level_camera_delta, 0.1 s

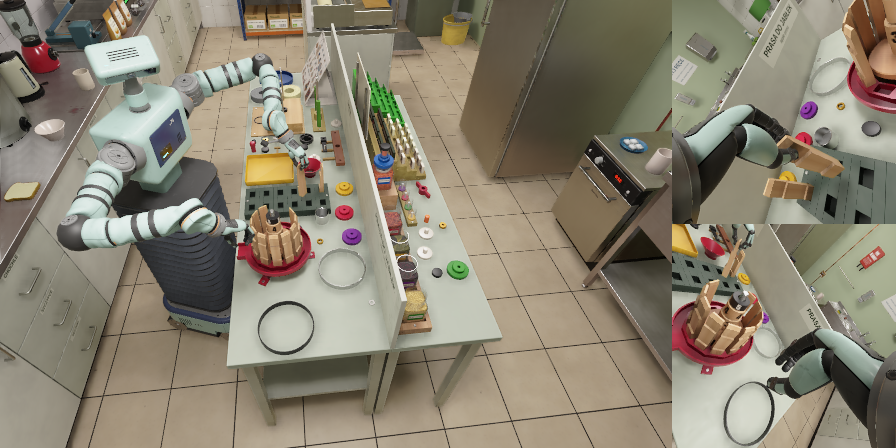R -279 878 726, 1 100 0, 86 -1 51, 19, tips 12 24 104, 17 55 105, 3 55 105. L -141 979 1196, 7 100 1, -85 5 52, 6, tips 12 -31 104, 17 -48 105, 3 -49 105. Base. Camera 1221, 0 74 67, 100 0 0

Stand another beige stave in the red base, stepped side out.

R500500500t500500500i500500500m500500500 L495495484499518498494t501487496i500509496m500504498 B500500500
